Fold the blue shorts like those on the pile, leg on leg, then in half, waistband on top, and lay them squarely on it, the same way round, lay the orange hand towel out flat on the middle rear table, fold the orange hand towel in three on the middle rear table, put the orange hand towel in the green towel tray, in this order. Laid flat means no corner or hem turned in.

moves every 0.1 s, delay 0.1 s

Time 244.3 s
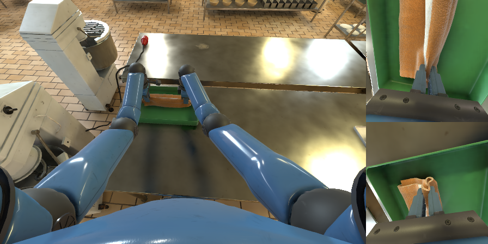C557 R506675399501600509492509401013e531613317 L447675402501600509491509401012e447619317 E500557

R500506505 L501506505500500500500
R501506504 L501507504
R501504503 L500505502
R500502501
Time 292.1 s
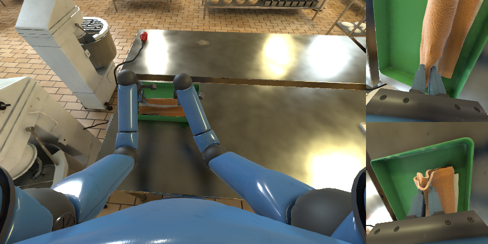C557 R502660385502594534494534406013e531634296 L446660389503594533494533406013e446638297 E500557

R502513515 L501513515502500500500
R502512515502500500500 L501512513
R502511513 L501511512
R501510510 L501510510
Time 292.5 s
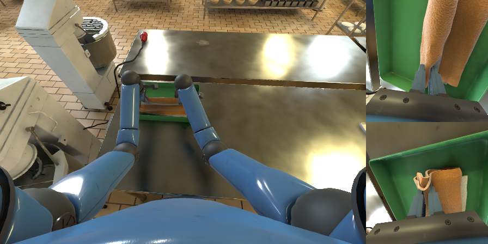C557 R503666391502593536494536407013e531632299 L447665395503594534494534406013e446636299 E500557

R501508508 L500508508
R501504505 L500505505
hold
L500500499501500501500
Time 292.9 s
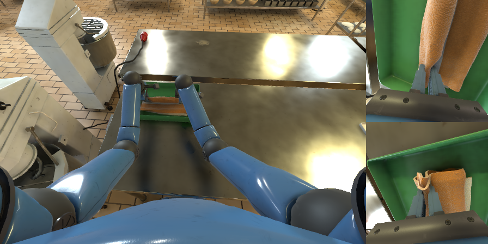C557 R503668394502593536494536407013e531631301 L447668398503594534494534406013e446635301 E500557

hold
R500500499501500499500 L499500500501500500500
L499500500
R500500500501501500500
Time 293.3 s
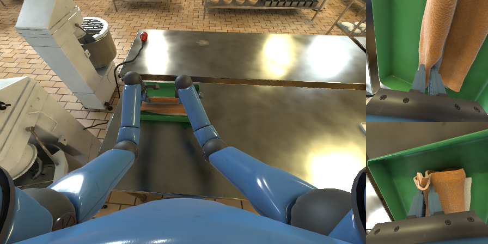C557 R503668394502593537495537407013e531631301 L447668399503594535494535407013e446635301 E500557

hold
hold
R501502500 L500501500
R500504500 L500504500
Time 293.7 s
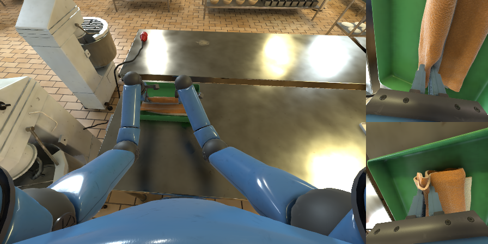C557 R503669394502593537494537407013e531631301 L447668398503594535494535407013e446635301 E500557

R500505499 L500505500
R500505499 L500506499
R500506499 L500506499
R500506499 L500505499
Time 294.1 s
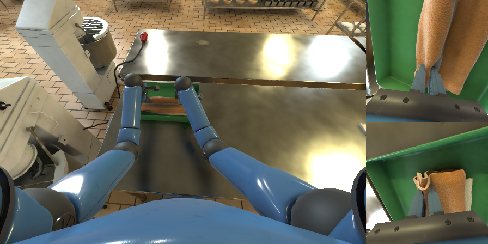C557 R503670395502593537494537407013e531632300 L447671398503594535494535407013e446636300 E500557

L500504500
hold
hold
R500505500
R500506500499499500510 L499503500499500500510
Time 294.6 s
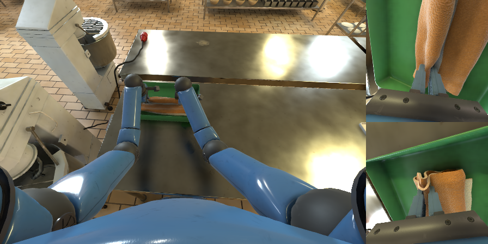C557 R503671395502593538494538408013e531632300 L447671399503593536494536407013e446636301 E500557

R500507502496499500509 L499503502497500500508
R501508504492500500517 L500504505496500501517
R501508505491500500500 L500504506495500501500
R501505506493500500516 L500503505494500500516
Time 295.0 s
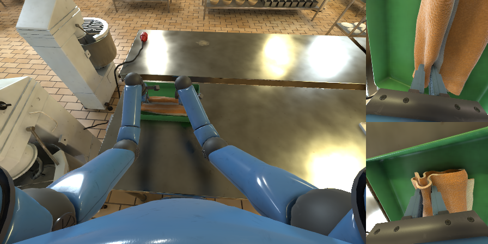C557 R503671396502594533494533406023e531629304 L447671400502594533494533406023e446634303 E500557

R501504506494500500500 L500502506494500500500
R500505505494500500517 L500503506494500501519
R500505504493500500500 L501504505493500501500
R500506504493500501509 L501504504493500500509
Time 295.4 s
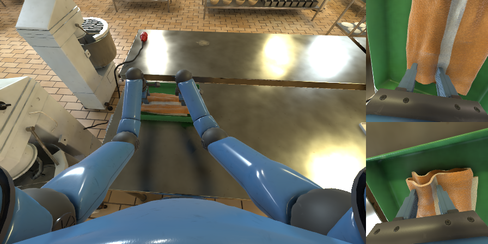C557 R503671398502597524494524403047e530623310 L447671402501597525494525403047e446629309 E500557

R500506505494500501500 L501504506494500500500
R501506505495500500509 L501504506494500500508
R501506507495500500500 L501504507495500500500
R500506505495500500500 L501505505495500500500
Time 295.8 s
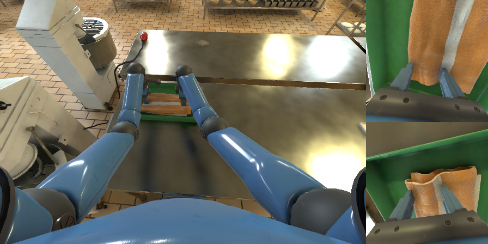C557 R503672400501599515494515401064e529614316 L447671404501599515494515401064e447621316 E500557

R500505504497500500500 L501504504
hold
hold
hold
